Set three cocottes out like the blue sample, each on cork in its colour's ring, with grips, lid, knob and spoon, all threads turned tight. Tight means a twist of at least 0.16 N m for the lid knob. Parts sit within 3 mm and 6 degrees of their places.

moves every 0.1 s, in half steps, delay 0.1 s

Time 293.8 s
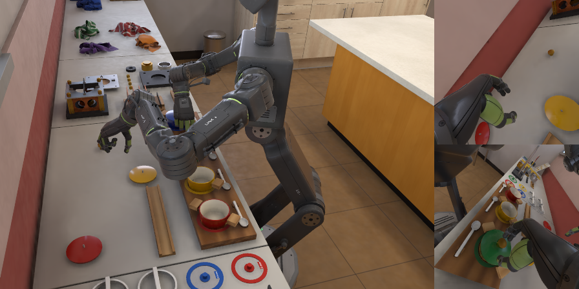C534 R478699573500600501512501401042t515518624i523575625m506576625r490541563l479539558e502667663 L420688522500600499599500484045t515483624i523423625m506422626r490459566l479461560e476641448

R485470579500554500500r500500502 L453526591500504500500
R484474580500554500500l500500501 L454526589502504501500
R484474580500556500500r500499501 L454526589501504503500
R484474580500556500500r500499501 L454526589
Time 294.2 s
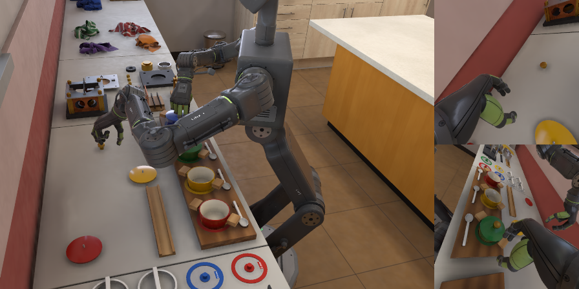C534 R474693591500600500471500404042t515518624i523575625m506576625r490541565l478539559e517658677 L409694542500600499598499481045t515483624i523423625m506422626r490459566l479461560e464647466

R482474580502554501500 L453526586502504501500e466512592
R482474580502554501500 L452528588502504501500e471508594
R483474578500556500500 L450528587e477508601
R483476578500556500500 L453528586501504503500e484508605
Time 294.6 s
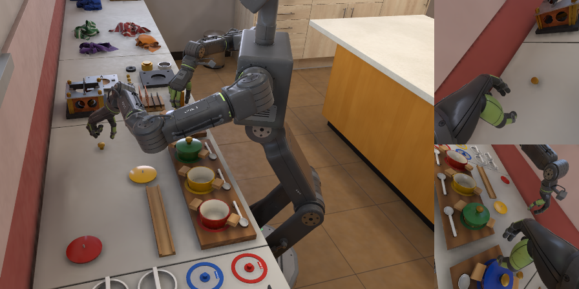C534 R470687609500600500434500425042t515518624i523575625m506576625r490540566l478539560e532645686 L398701562501600500598499479045t515483624i523423625m506422626r490459566l479461560e457650488

R483474578502556501500 L455530583
R486474577500556500500 L458540575501502503500
R483474578500554500500 L462548566502502501500
R483474578502554501500 L475546541
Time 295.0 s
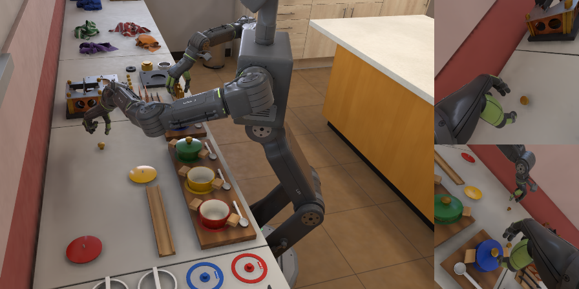C534 R466682627500600500409500458042t515518624i523575625m506576625r490540566l478539560e543631690 L389710580501600500597499477045t515483624i523423625m506422626r490459566l479461560e457651512

R484474576503556499500 L488542517501502503500
R485474574501554498500 L495526502
R484474570500550500500
R489480554502540501500
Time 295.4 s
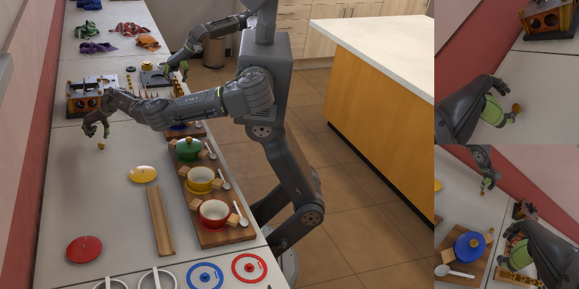C534 R462678642501600500400501493042t515518624i523575625m506576625r490540566l478539560e547625690 L387716583500600500597500476045t515483624i523423625m506422626r490459566l479461560e459653518

R491486540502530501500
R496492520
R500496504500504500500
hold
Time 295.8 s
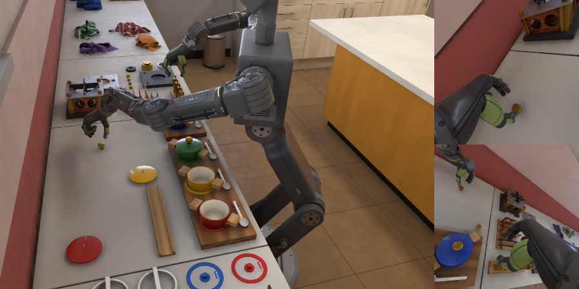C534 R460675649500600500401500511042t515518624i523575625m506576625r490540566l478539560e548623690 L387716583500600500597500476045t515483624i523423625m506422626r490459566l479461560e459653518

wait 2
L503498497
R502498495
L502498495
hold
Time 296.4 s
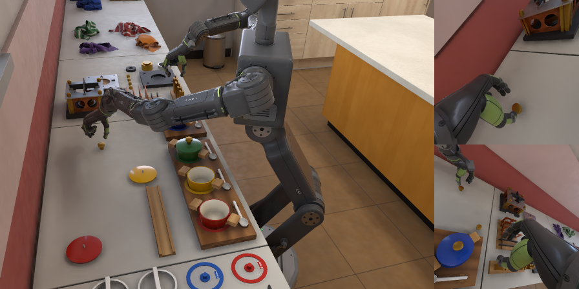C534 R461675649500600500401500511042t515518624i523575625m506576625r490540566l478539560e548623690 L387716582500600500597500476045t515483624i523423625m506422626r490459566l479461560e459654517

hold
hold
L509510495
L514522493
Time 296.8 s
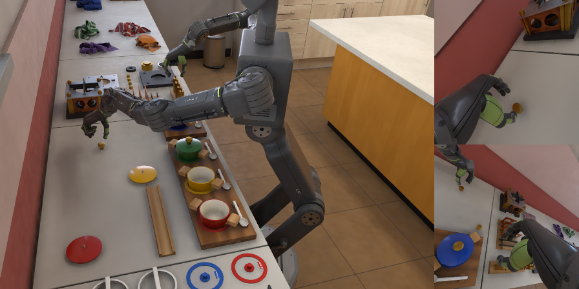C534 R461675649500600500401500511042t515518624i523575625m506576625r490540566l478539560e548623690 L387717582500600500597500476045t515483624i523423625m506422626r490459566l479461560e459654517

L513532490
L510534493
L506530496
L503520499
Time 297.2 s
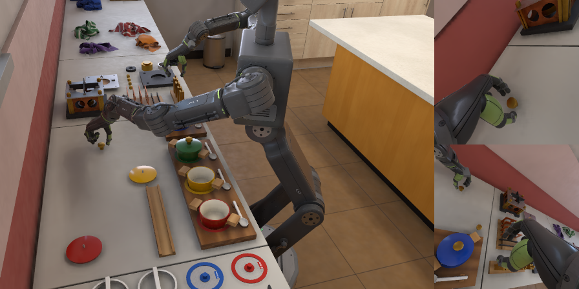C534 R461675649500600500401500511042t515518624i523575625m506576625r490540566l478539560e548623690 L389724581500600500597500476045t515483624i523423625m506422626r490459566l479461560e461657516

L503508499
hold
L502498496
hold
hold
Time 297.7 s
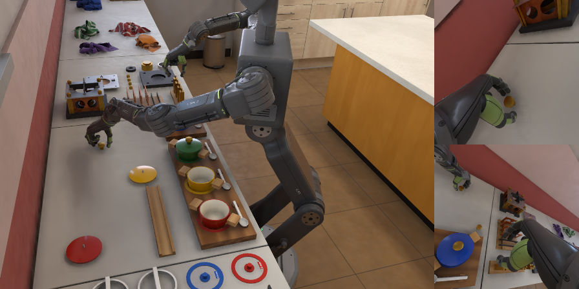C534 R461675649500600500401500511042t515518624i523575625m506576625r490540566l478539560e548623690 L389726581500600500597500476045t515483624i523423625m506422626r490459566l479461560e462658518

Lt500495500i500506500m500507499
Lt500489500i500512500m500513499
Lt500489500i500512500m500513499
Lt500490500i500512500m500512500
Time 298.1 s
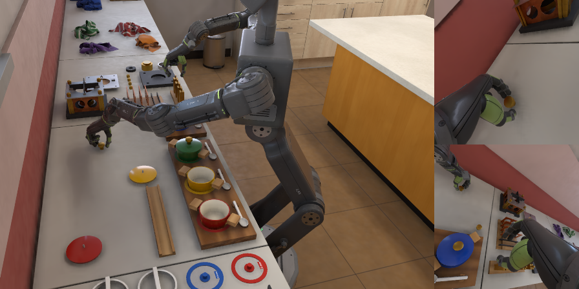C534 R461675649500600500401500511042t515518624i523575625m506576625r490540566l478539560e548623690 L389726581500600500597500476025t515474624i524434625m506434625r490459566l479461560e462658518

Lt500491500i500505500m500504500
Lt500498499i500501499m500501499
Lt501488496i499505498m500504497r500500497l500500498
Lt502479492i498511496m499510495
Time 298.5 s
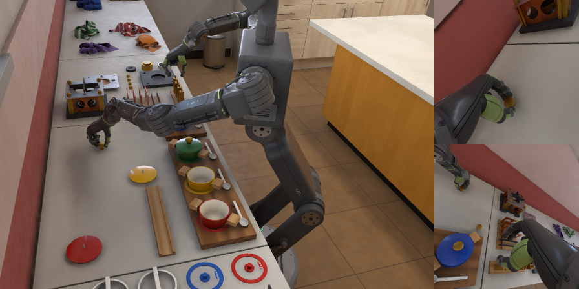C534 R461675649500600500401500511042t515518624i523575625m506576625r490540566l478539560e548623690 L389726581500600500597500476021t515472624i524436625m506436625r490459565l479461559e462658518

Lt502477492i498512496m499511495r500500497l501500497
Lt502477492i498514495m499512495r500500497
L503494497500498500500i498514496r500500497l501500498
L503480493r500500497l500500498
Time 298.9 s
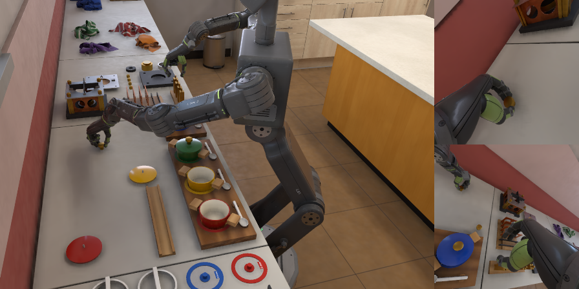C534 R461675649500600500401500511042t515518624i523575625m506576625r490540566l478539560e548623690 L389726581500600500597500476019t515471624i524437625m506437624r490460562l480461556e462658518

L504466482500494500500i498513496r500500497l500500498
L509466449500482500500e486490443
L517474418500468500500m500511496r500499497l500499498e487494420
L521482398500462500500
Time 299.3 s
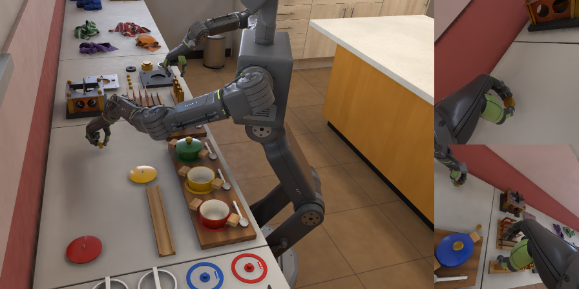C534 R461675649500600500401500511042t515518624i523575625m506576625r490540566l478539560e548623690 L391720571500600500599500490019t515471624i524437625m506437625r491459558l479460553e459657505

L523486390501458498500
L524490386501456498500r499499499l500499499
L524490386500456500500e512502424
L523490388500458500500e514498430
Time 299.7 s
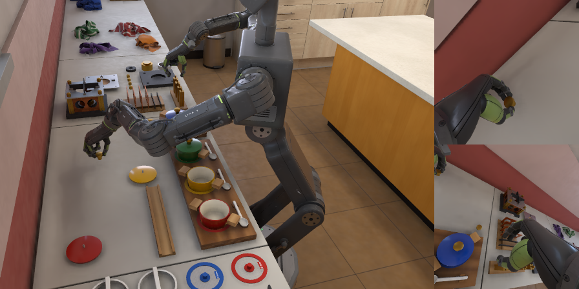C534 R461675648500600500401500511042t515518624i523575625m506576625r490540566l478539560e548623690 L396718547500600500598500521019t515471624i524437625m506437625r490458557l478459552e461658487

L522490387500456500500r500499499l500499499e518498434
L522492385498456499500e521498437
L522492387499458497500e522498440
L523490388501458498500e524496441
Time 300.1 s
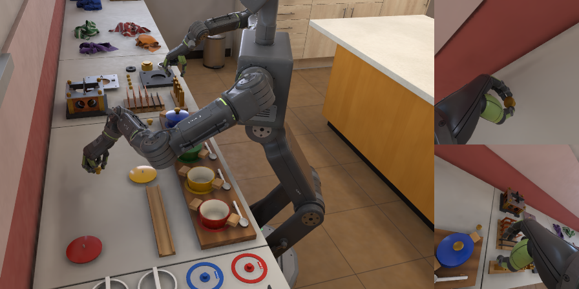C534 R461675649500600500401500511042t515518624i523575625m506576625r490540566l478539560e548623690 L400716523500600500586500551019t515471624i524437625m506437625r490457556l478458551e466658472

L523488388500456500500e525492443
L523490388498456499500
L523492388498458499500
L521490389500458500500
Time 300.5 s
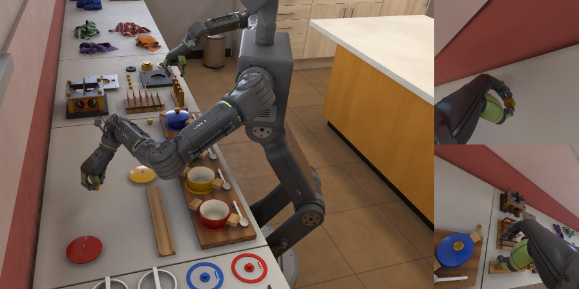C534 R461675649500600500401500511042t515518624i523575625m506576625r490540566l478539560e548623690 L405714498500600500564500576019t515471624i524437625m506437625r490457556l478458551e472656459

L521490389500458500500
L523490390500458500500e528484458
L523490388500456500500e527480459
L523488388500456500500
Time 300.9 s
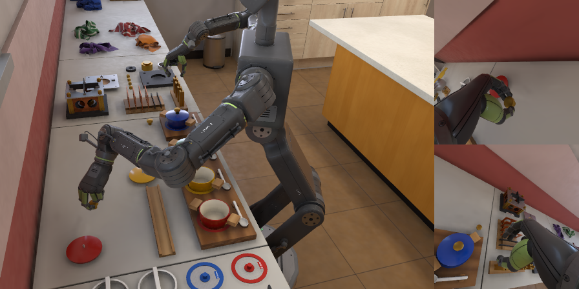C534 R461675648500600500401500511042t515518624i523575625m506576625r490540566l478539560e548623690 L409713477500600501540500591019t515471624i524437625m506437625r490457556l478458551e477655452

L523490390498458499500
L522490392498460499500
L520490400500462500500
L518492420500468500500
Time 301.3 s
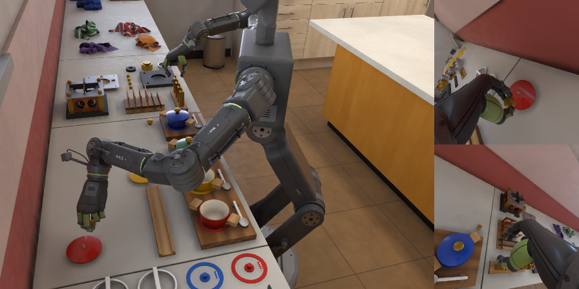C534 R461675648500600500401500511042t515518624i523575625m506576625r490540566l478539560e548623690 L414711450500600500506500600019t515471624i524437625m506437625r490457556l478458551e485651443

L513494442500476500500
L507494468
hold
hold
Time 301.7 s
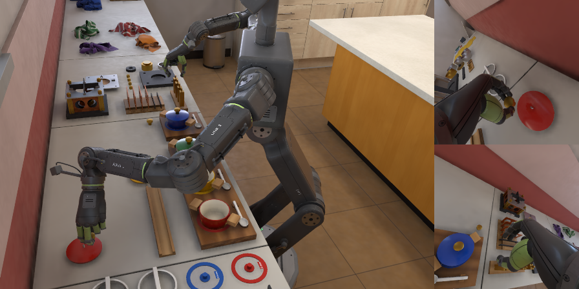C534 R461675648500600500401500511042t515518624i523575625m506576625r490540566l478539560e548623690 L416710442500600501495499600019t515471624i524437625m506437625r490457556l478458551e486650441

hold
hold
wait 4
L501498503
hold
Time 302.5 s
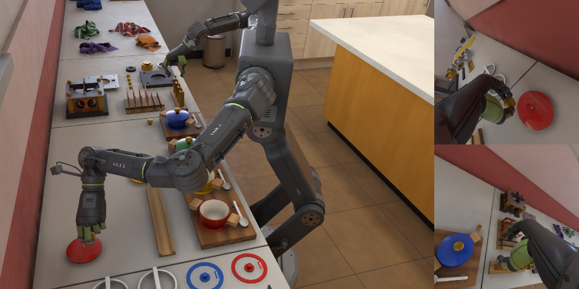C534 R461675648500600500401500511042t515518624i523575625m506576625r490540566l478539560e548623690 L416710443500600501496499600019t515471624i524437625m506437625r490457556l478458551e486650442

Lt503477492i497514495
hold
hold
L491506505
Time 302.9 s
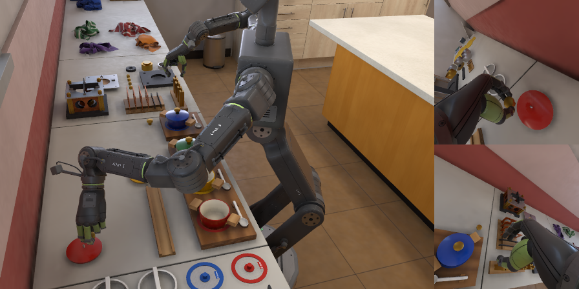C534 R461675648500600500401500511042t515518624i523575625m506576625r490540566l478539560e548623690 L416711443500600500496499600019t515471624i523437625m506437625r490457556l478458551e486650442

L480516511
L472522518498500499500e469510530
L470522518
L476526514
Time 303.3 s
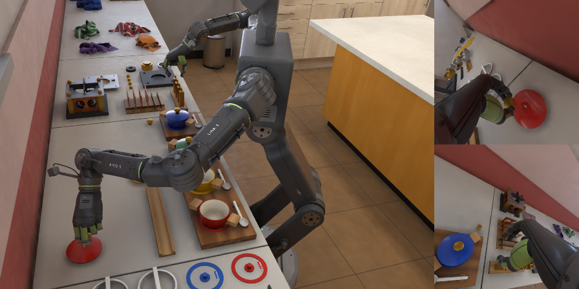C534 R461675648500600500401500511042t515518624i523575625m506576625r490540566l478539560e548623690 L412714445500600500495500600019t516471624i523437625m506437625r490457556l478458551e482652446

L484528511
L493526506
L500518500
L502512501
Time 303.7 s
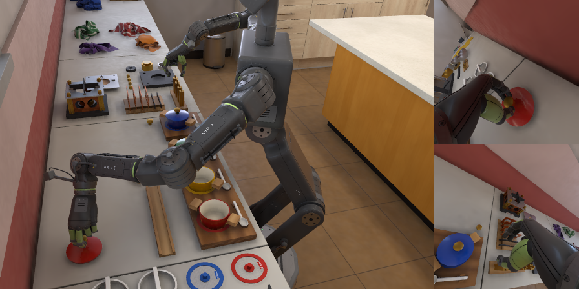C534 R461675648500600500401500511042t515518624i523575625m506576625r490540566l478539560e548623690 L407721447501600500495500600019t516471624i523437625m506437625r490457556l478458551e478655451

hold
hold
hold
L502502501500508500500t502479493i499513496
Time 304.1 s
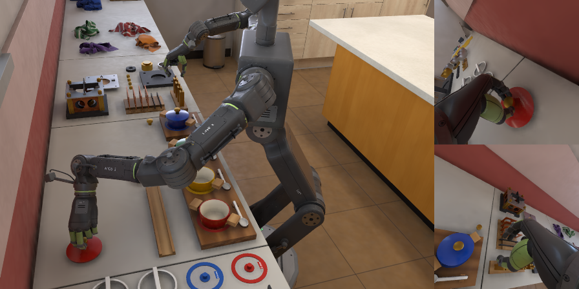C534 R461675648500600500401500511042t515518624i523575625m506576625r490540566l478539560e548623690 L407721447500600500495500600019t515471624i523437625m506437625r490457556l478458551e478655451

L503502499500522500500t502480494i499512496m500510496
L501504498500546500500
L501504498502572501500t501481494m500509496
L503502499503586499500i498511496
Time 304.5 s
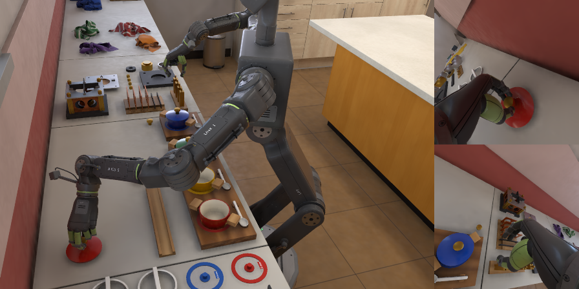C534 R461675649500600500401500511042t515518624i523575625m506576625r490540566l478539560e548623690 L407721447500600499520501598019t515472624i524437625m506438625r490457556l478458551e484653445

L503504499501592498500
L504504500500594500500t501482495m500508497
L504504502500594500500i498510497
L504504502501592498500
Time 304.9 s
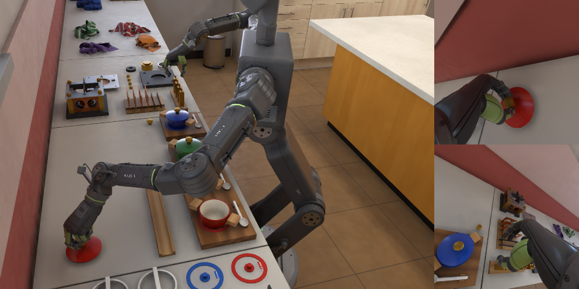C534 R461675648500600500401500511042t515518624i523575625m506576625r490540566l478539560e548623690 L407721447500600500572500570019t515472624i523438625m506438624r490457556l478458551e493649436

L506504501501592498500t502481494
L505506502504590500500
L504504502515572500500
L502502505528552497500
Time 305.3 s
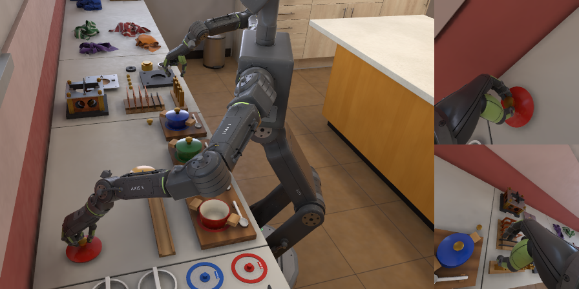C534 R461675648500600500401500511042t515518624i523575625m506576625r490540566l478539560e548623690 L407721447501600500600499510019t515472624i523437625m506437625r490457556l478458551e499643431

L503500512527554492500
L505500513513580495500
L507504505498610505500
L504506495486628518500
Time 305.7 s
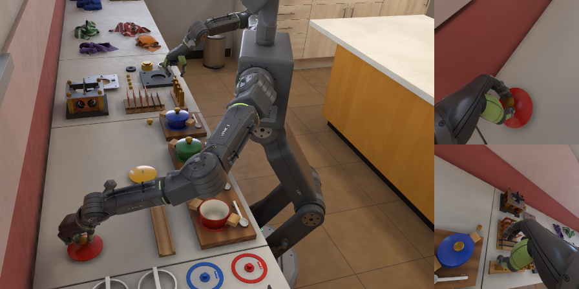C534 R461675648500600500401500511042t515518624i523575625m506576625r490540566l478539560e548623690 L407721449508599513593497464019t516472624i523437625m506438624r490457556l478458551e495647434

L504506491484602521500
L503506493492552514500t498482495m500507498
hold
hold
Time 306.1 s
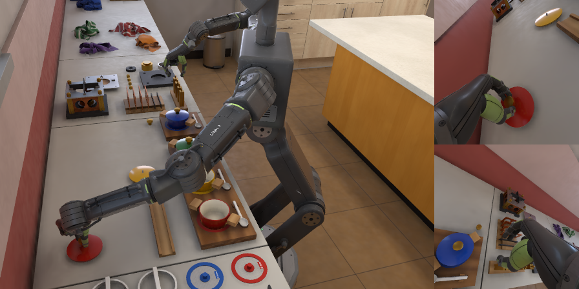C534 R461675649500600500401500511042t515518624i523575625m506576625r490540566l478539560e548623690 L407721448500600501550501413019t517472624i523437625m506438625r490457556l478458551e484652444

L502500496t498485496i499510497m500506498
L502502495498500499500t499494498i500504499m500503499
Lt501501500i500499500m500499500
L504502495498494499500t501503500i499497500m500497500
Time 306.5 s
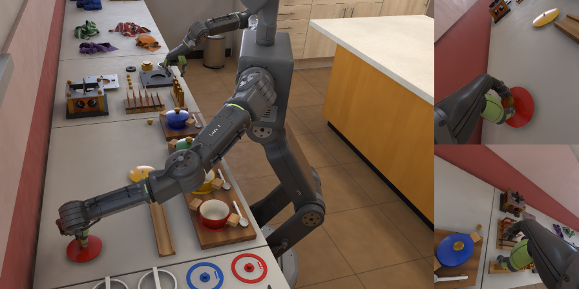C534 R461675648500600500401500511042t515518624i523575625m506576625r490540566l478539560e548623690 L407721448500600500549500413020t516472624i524437625m506438625r490457556l478458551e484652444

L504502495498464499500t500504500i499495500m500496500
L503500497498434499500t499506500i500493500m500493500r500500503l501502502
L504496500499426502500t499503500r500501504l500501503
L504494502501432503500t499501500r500502507l501502506
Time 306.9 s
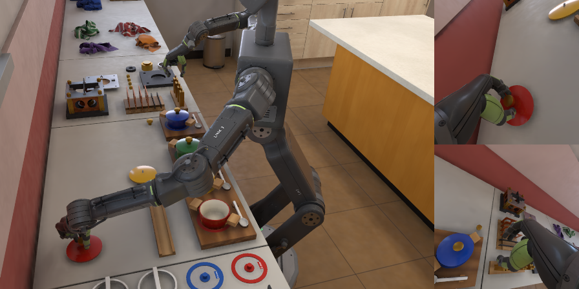C534 R460675648500600500401500511042t515518624i523575625m506576625r490540566l478539560e548623690 L407722447501600499570498429030t517477624i523430626m506432625r490458557l478459552e492651438

L502496501502438501500t499500500i500500499l500501504
L501496503500442500500i500501499r500500503
L501496503499444502500i500501500r500500502l500500502
L501498503502446501500r500500502
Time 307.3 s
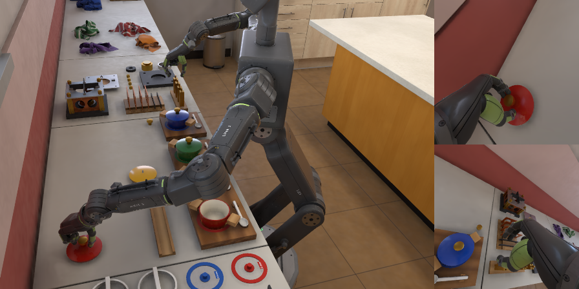C534 R461675648500600500401500511042t515518624i523575625m506576625r490540566l478539560e548623690 L407722447501600499595499469034t516478624i523428625m506429625r490459563l478460557e499645432

L502496501502446501500e507510499
L502498501500440500500r500500501l501500501e508530506
L500498500497430501500e505544513
L499496497497418501500
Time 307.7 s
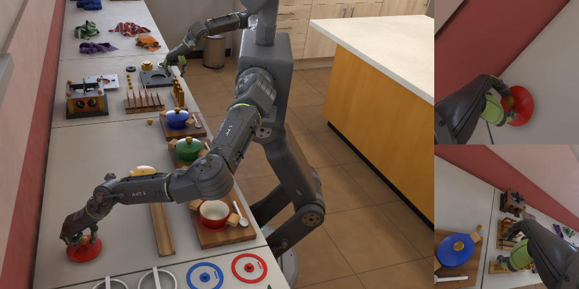C534 R461675648500600500401500511042t515518624i523575625m506576625r490540566l478539560e548623690 L408722448501600500599499516034t516478624i523429625m506429625r490459565l479461559e501649433

L501496498499410502500
L500496500499404502500
L500498500500402500500
L501498498498400499500
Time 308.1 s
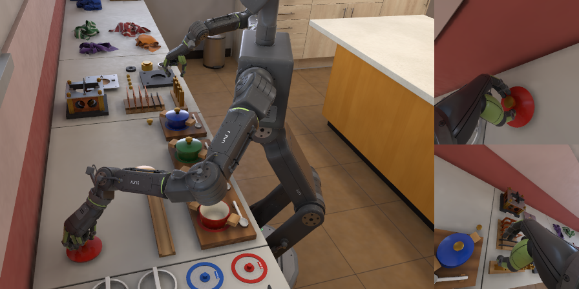C534 R461675648500600500401500511042t515518624i523575625m506576625r490540566l478539560e548623690 L407722447500600501566499575034t516478624i523429625m506429625r490459566l479461559e494659441

L503498499498402499500
L504498502498410499500e436516566
L504496502499438497500
L502496501501468498500
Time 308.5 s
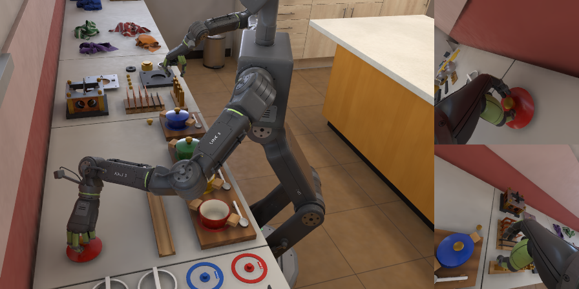C534 R460675648500600500401500511042t515518624i523575625m506576625r490540566l478539560e548623690 L407721447500600500504500600034t516478624i523429625m506429625r490459566l479461559e482663453

L502498501500488500500
hold
hold
hold
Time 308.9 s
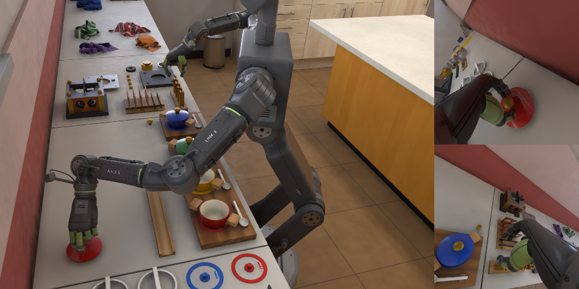C534 R461675648500600500401500511042t515518624i523575625m506576625r490540566l478539560e548623690 L407721447500600500496500600034t516478624i523429625m506429625r490459566l479461559e481663455

Lt499493500i500508500m500508500
L499496502t499489500i500511500m500511500
Lt500490500i500505500m500507500
L502496501t501500500i500503500m500501500
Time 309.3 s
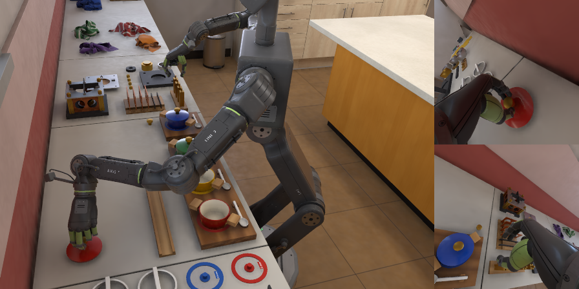C534 R461675648500600500401500511042t515518624i523575625m506576625r490540566l478539560e548623690 L407721448500600500496500600022t515473625i523436626m506435626r490459566l479461559e481663455

L502498501t501493498i500504499m500504498r500500499
L500502500t501486495i499508497m500508496r500500497l500500497
L500504500500504500500t501484495m500508496
L502504501500518500500t501487496i499505498m500507497r500500497
L503504499500538500500m500506498r500500497l501499498
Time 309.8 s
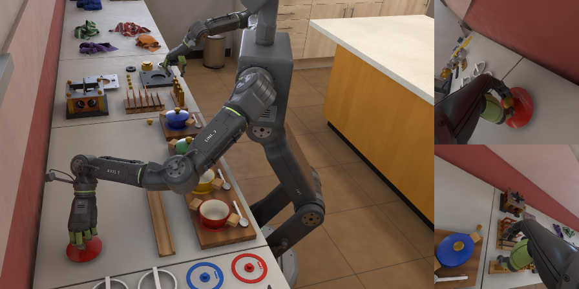C534 R461675648500600500401500511042t515518624i523575625m506576625r490540566l478539560e548623690 L407722448500600500498500600020t515472624i524437625m506436625r490459563l479460556e482663454

L501504498502564501500t502485496i499507498m500508497l501499498
L501506498503584499500t502483495i499508498r500500497l500499498
L503506499501592498500t502482495m499509497l500500498
L503504499500592500500r500499497l500500498
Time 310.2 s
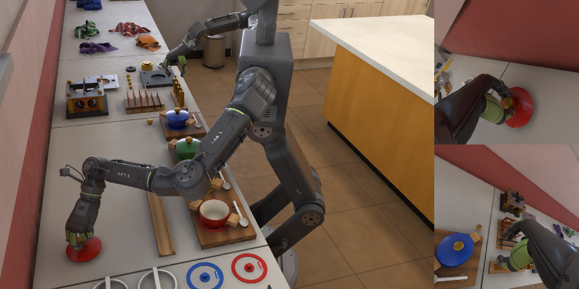C534 R461675649500600500401500511042t515518624i523575625m506576625r490540566l478539560e548623690 L407722448500600500547499588020t515472624i524438625m506437624r490459559l479459554e492660443

L503506499500592500500l500499498
L504506500501594498500
L505506498501594498500m500507497r499499499l500499499
L505508498503592499500
